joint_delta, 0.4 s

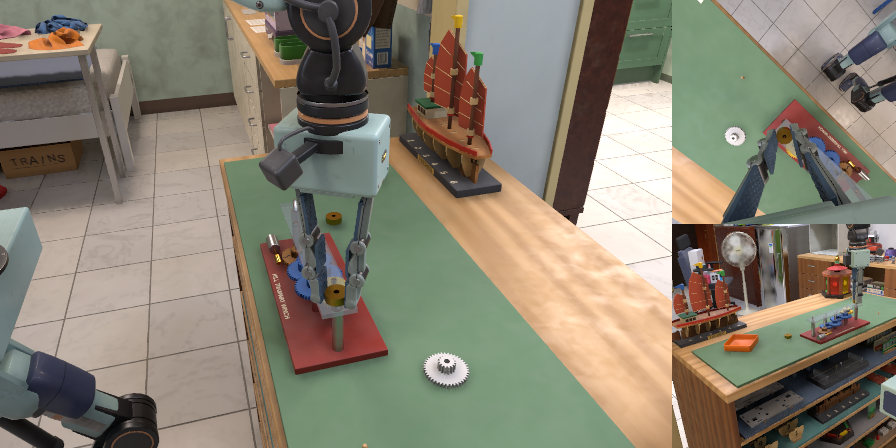R joints 41 27 21 91 -11 65 -76, 491 -229 113, -1 -1 -100, -85 52 1, 24. Torso joints 287. Base. Camera 378 -682 465, 21 83 -51, 97 -26 -2

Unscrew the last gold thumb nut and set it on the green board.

R586517621501439508055491 B500500500
